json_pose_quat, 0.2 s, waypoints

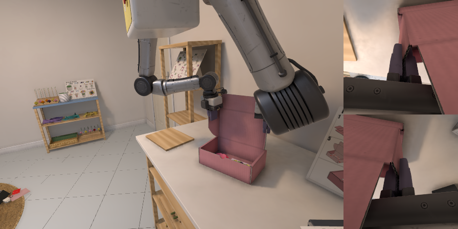R 380 -98 992, 6 9 -99, 76 -65 -1, 2. L 256 108 994, 11 2 -99, 23 -97 1, 2. Base. Camera -136 -646 1293, 23 92 -31, 96 -27 -7
{"right": {"position": [0.380, -0.098, 0.992], "rotation": [0.029, -0.906, -0.419, -0.046], "gripper": 0.002}, "left": {"position": [0.256, 0.108, 0.994], "rotation": [0.002, -0.992, -0.116, -0.054], "gripper": 0.002}, "base": [0.000, 0.000, 0.000]}

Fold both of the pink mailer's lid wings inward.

{"right": {"position": [0.375, -0.094, 0.992], "rotation": [0.023, -0.939, -0.341, -0.048], "gripper": 0.000}, "left": {"position": [0.257, 0.101, 0.994], "rotation": [0.011, -0.978, -0.200, -0.055], "gripper": 0.000}}
